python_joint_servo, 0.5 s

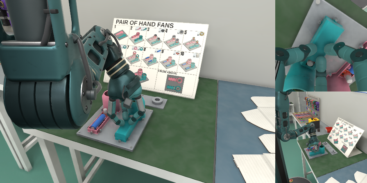R joints -45 -14 110 -40 -107 -79, 262 86 53, 0 -1 -100, -43 90 -1, 15, tips 0 -17 152, 13 7 152, -13 8 152. Torso joints 776. Base. Camera -22 -266 422, 59 62 -51, 72 -69 0
arm.servo_j([-0.788, -0.252, 1.925, -0.693, -1.867, -1.373])
arm.gripper.move(0.015)
arm.move_thumb(0.000, -0.017, 0.152)
arm.move_index(0.013, 0.007, 0.152)
arm.move_middle(-0.013, 0.008, 0.152)
torso.move(0.776)
base.move(0.000, 0.000, 0.000)

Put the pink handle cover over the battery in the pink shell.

arm.servo_j([-0.984, -0.195, 2.089, -0.742, -1.955, -1.390])
arm.gripper.move(0.088)
arm.move_thumb(0.000, -0.053, 0.153)
arm.move_index(0.045, 0.026, 0.153)
arm.move_middle(-0.045, 0.027, 0.153)
